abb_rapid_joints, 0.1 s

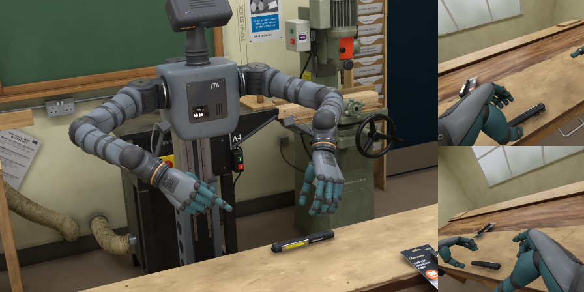R joints 79 53 -81 74 -54 35 -161, 594 -154 152, 2 83 -56, 100 -3 -2, 71, tips 15 -12 123, 15 104 124, 6 44 74, -10 40 66, -22 39 60. L joints 79 31 -77 70 75 -49 41, 617 66 95, -2 -41 -91, -100 9 -2, 57, tips 15 -10 124, 21 -82 126, 4 -81 125, -13 -80 121, -28 -82 110. Torso joints 766. Camera 1873 -595 710, -90 32 -30, 35 93 -7
T_ROB_R: MoveAbsJ [78.5,53.1,-81.0,73.8,-53.9,35.2,-160.8], vmax, fine, tool0;
T_ROB_R: g_MoveTo 71.2;
T_ROB_R: Set_thumb [15.1,-12.3,122.9];
T_ROB_R: Set_index [15.3,104.1,124.3];
T_ROB_R: Set_middle [6.0,43.8,74.2];
T_ROB_R: Set_ring [-9.7,40.2,66.2];
T_ROB_R: Set_little [-21.6,39.0,59.6];
T_ROB_L: MoveAbsJ [78.8,31.0,-76.6,69.6,74.7,-49.3,41.0], vmax, fine, tool0;
T_ROB_L: g_MoveTo 56.8;
T_ROB_L: Set_thumb [15.4,-9.6,124.2];
T_ROB_L: Set_index [20.8,-81.7,125.6];
T_ROB_L: Set_middle [3.9,-81.2,125.0];
T_ROB_L: Set_ring [-12.6,-79.9,121.5];
T_ROB_L: Set_little [-27.7,-82.0,110.4];
Set_torso [766.5];

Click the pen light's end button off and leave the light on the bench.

T_ROB_R: MoveAbsJ [78.5,53.1,-81.0,73.7,-53.9,35.3,-160.8], vmax, fine, tool0;
T_ROB_R: g_MoveTo 71.6;
T_ROB_R: Set_thumb [15.2,-12.5,122.6];
T_ROB_R: Set_index [15.4,106.0,123.6];
T_ROB_R: Set_middle [6.0,43.9,74.2];
T_ROB_R: Set_ring [-10.0,40.2,66.6];
T_ROB_R: Set_little [-20.5,39.0,59.7];
T_ROB_L: MoveAbsJ [76.9,36.2,-71.9,71.4,82.7,-48.9,36.0], vmax, fine, tool0;
T_ROB_L: g_MoveTo 87.4;
T_ROB_L: Set_thumb [15.4,7.4,124.3];
T_ROB_L: Set_index [20.8,-98.7,125.6];
T_ROB_L: Set_middle [3.9,-98.2,125.0];
T_ROB_L: Set_ring [-12.6,-98.8,121.5];
T_ROB_L: Set_little [-27.7,-99.0,105.4];
